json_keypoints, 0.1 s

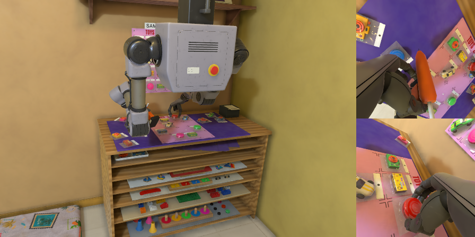R 638 -170 779, 0 0 -100, 70 71 0, 43, tips 15 19 124, 23 77 125, 5 76 125, -12 43 55, -28 40 51. L 431 90 872, -8 -97 -22, -25 -20 95, 29, tips 16 -16 125, 23 -75 126, 5 -45 63, -12 -43 55, -28 -40 50. Base. Camera -996 446 1357, 88 -35 -32, -35 -94 4
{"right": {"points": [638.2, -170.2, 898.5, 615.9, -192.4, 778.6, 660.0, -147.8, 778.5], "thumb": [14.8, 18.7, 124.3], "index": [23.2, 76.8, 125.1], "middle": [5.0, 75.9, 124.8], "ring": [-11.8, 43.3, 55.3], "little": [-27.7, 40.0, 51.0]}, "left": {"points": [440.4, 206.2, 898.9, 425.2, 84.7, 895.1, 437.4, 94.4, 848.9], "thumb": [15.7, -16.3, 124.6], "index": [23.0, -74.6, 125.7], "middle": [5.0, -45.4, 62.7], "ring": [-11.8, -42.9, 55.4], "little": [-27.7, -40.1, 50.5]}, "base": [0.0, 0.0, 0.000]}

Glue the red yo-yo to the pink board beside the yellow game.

{"right": {"points": [637.7, -171.5, 884.5, 621.0, -188.6, 764.5, 654.7, -154.5, 764.6], "thumb": [16.8, 26.7, 123.3], "index": [23.2, 71.8, 125.1], "middle": [5.0, 72.9, 124.8], "ring": [-11.6, 43.4, 55.3], "little": [-27.5, 40.1, 50.9]}, "left": {"points": [440.5, 206.0, 899.1, 427.1, 86.1, 888.4, 435.5, 92.7, 856.5], "thumb": [18.7, -28.2, 122.4], "index": [21.0, -60.4, 122.7], "middle": [5.0, -45.4, 62.6], "little": [-27.7, -40.1, 50.4]}, "base": [-0.1, -0.1, 0.000]}
